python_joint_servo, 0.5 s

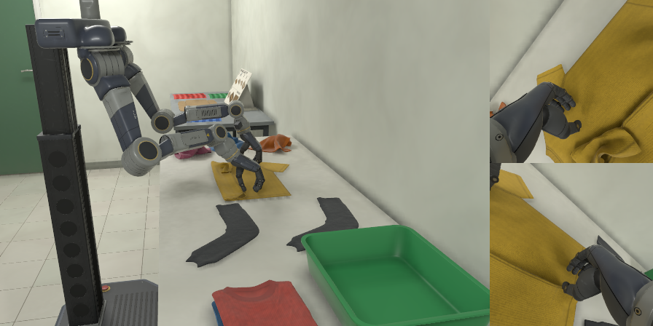R joints 50 37 -89 86 9 -59 46, 536 -158 827, 3 -2 -100, 100 -1 3, 23, tips 15 28 124, 21 66 125, 4 66 125, -13 66 122, -28 69 109. L joints -11 37 1 58 0 -76 -3, 575 106 829, -30 7 -95, -93 21 31, 30, tips 15 -24 125, 21 -69 126, 4 -69 125, -13 -69 121, -28 -71 109. Torso joints 648. Base. Camera 276 -1543 1377, 16 94 -31, 98 -18 -1
right.servo_j([0.867, 0.641, -1.552, 1.507, 0.156, -1.024, 0.807])
right.gripper.move(0.023)
right.move_thumb(0.015, 0.028, 0.124)
right.move_index(0.021, 0.066, 0.125)
right.move_middle(0.004, 0.066, 0.125)
right.move_ring(-0.013, 0.066, 0.122)
right.move_little(-0.028, 0.069, 0.109)
left.servo_j([-0.187, 0.642, 0.023, 1.017, 0.002, -1.328, -0.059])
left.gripper.move(0.030)
left.move_thumb(0.015, -0.024, 0.125)
left.move_index(0.021, -0.069, 0.126)
left.move_middle(0.004, -0.069, 0.125)
left.move_ring(-0.013, -0.069, 0.121)
left.move_little(-0.028, -0.071, 0.109)
torso.move(0.648)
base.move(0.000, 0.000, 0.000)

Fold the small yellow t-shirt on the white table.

right.servo_j([0.789, 0.731, -1.477, 1.509, 0.246, -1.082, 0.799])
right.move_thumb(0.015, 0.027, 0.124)
right.move_index(0.021, 0.065, 0.125)
right.move_middle(0.004, 0.067, 0.125)
right.move_ring(-0.013, 0.067, 0.122)
right.move_little(-0.028, 0.068, 0.109)
left.servo_j([-0.187, 0.641, 0.023, 1.017, 0.002, -1.328, -0.059])
left.move_thumb(0.015, -0.024, 0.124)
left.move_middle(0.004, -0.070, 0.125)
left.move_ring(-0.013, -0.069, 0.122)
